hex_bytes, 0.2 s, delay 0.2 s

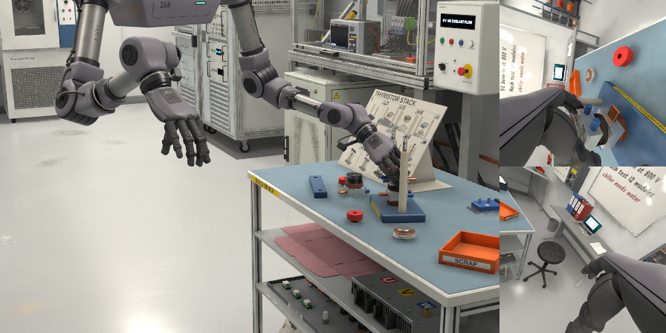R -140 344 1435, 0 100 0, 71 0 -71, 96, tips 15 -12 123, 26 105 124, 5 106 125, -16 106 122, -40 102 103. L 410 554 1989, 64 76 1, -2 0 100, 71, tips 15 -4 124, 24 -90 126, 5 -90 125, -11 -40 66, -27 -38 59. Base. Camera 657, 0 25 97, 100 1 0

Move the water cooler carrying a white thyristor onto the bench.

8008008008008008000008008008008008008008008008008008008008008008008008008008008008005C68007ED800800813800800823800800800800800800800800800800
